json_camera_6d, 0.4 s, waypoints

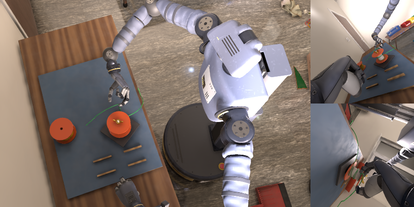R -189 -9 1552, -38 92 1, 92 38 2, 38, tips 15 21 124, 24 76 126, 6 73 126, -10 40 66, -22 39 60. L -117 325 1346, -25 -9 96, 42 89 19, 0, tips 21 -45 81, 17 -48 124, 6 -43 75, -10 -40 66, -23 -38 60. Base. Camera 2355, 1 -36 -93
{"right": {"position": [-0.189, -0.009, 1.552], "rotation": [-0.016, -0.015, 1.000, 0.924, 0.381, 0.020], "gripper": 0.038, "thumb": [0.015, 0.021, 0.124], "index": [0.024, 0.076, 0.126], "middle": [0.006, 0.073, 0.126], "ring": [-0.010, 0.040, 0.066], "little": [-0.022, 0.039, 0.060]}, "left": {"position": [-0.117, 0.325, 1.346], "rotation": [0.873, -0.450, 0.187, 0.416, 0.888, 0.195], "gripper": 0.000, "thumb": [0.021, -0.045, 0.081], "index": [0.017, -0.048, 0.124], "middle": [0.006, -0.043, 0.075], "ring": [-0.010, -0.040, 0.066], "little": [-0.023, -0.038, 0.060]}, "base": [0.000, 0.000, 0.000]}

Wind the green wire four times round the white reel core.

{"right": {"position": [-0.166, -0.168, 1.546], "rotation": [0.135, -0.073, 0.988, 0.934, 0.341, -0.102], "gripper": 0.036, "thumb": [0.015, 0.021, 0.124], "index": [0.024, 0.073, 0.125], "middle": [0.006, 0.073, 0.125], "ring": [-0.010, 0.040, 0.066], "little": [-0.021, 0.040, 0.059]}, "left": {"position": [-0.117, 0.325, 1.346], "rotation": [0.873, -0.450, 0.187, 0.416, 0.888, 0.194], "gripper": 0.000, "thumb": [0.021, -0.045, 0.080], "index": [0.018, -0.048, 0.125], "middle": [0.006, -0.043, 0.075], "ring": [-0.010, -0.040, 0.066], "little": [-0.023, -0.038, 0.059]}, "base": [0.000, 0.000, 0.000]}
